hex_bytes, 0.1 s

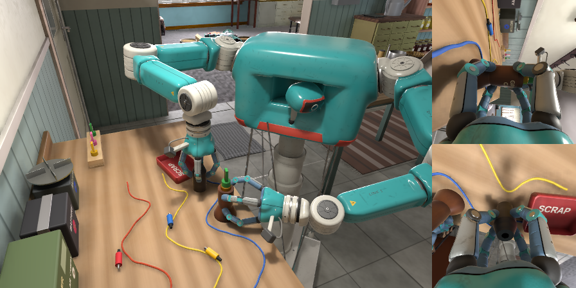R -41 468 598, -1 100 -1, 4 1 100, 29, tips 0 -20 122, 22 0 122, 0 23 122, -21 0 122. L 34 466 501, -95 7 31, -27 -70 -66, 44, tips 0 29 122, 28 0 123, 0 -28 123, -32 0 122. Base. Camera 521, 0 53 85, 100 -1 0

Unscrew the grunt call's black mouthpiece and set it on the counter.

7FC804822800800800E2C800800800800800800800800800800800800800800800800800800C5B8008008008008008008008008008008007F4800800800
